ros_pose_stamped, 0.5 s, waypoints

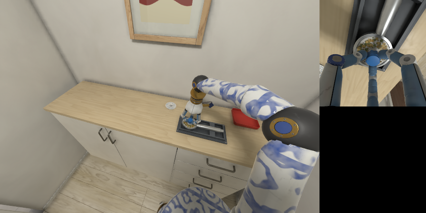R 486 251 59, 0 0 -100, -100 -6 0, 26, tips 0 -21 146, 19 10 146, -18 10 146. Base. Camera 12 192 595, 63 36 -69, 49 -87 0
pose: {position: {x: 0.4864, y: 0.2507, z: 0.0590}, orientation: {x: 0.726, y: -0.687, z: -0.001, w: 0.002}}
gripper: {position: 0.0263}
thumb: {thumb_x: 0.0000, thumb_y: -0.0213, thumb_z: 0.1461}
index: {index_x: 0.0187, index_y: 0.0102, index_z: 0.1458}
middle: {middle_x: -0.0181, middle_y: 0.0103, middle_z: 0.1456}
base: {forward: 0.0000, left: 0.0000, turn_left: 0.000}

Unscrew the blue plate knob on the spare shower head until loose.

pose: {position: {x: 0.4868, y: 0.2507, z: 0.0586}, orientation: {x: 0.620, y: -0.785, z: -0.001, w: 0.002}}
gripper: {position: 0.0328}
thumb: {thumb_x: 0.0000, thumb_y: -0.0248, thumb_z: 0.1460}
index: {index_x: 0.0215, index_y: 0.0121, index_z: 0.1460}
middle: {middle_x: -0.0211, middle_y: 0.0118, middle_z: 0.1454}
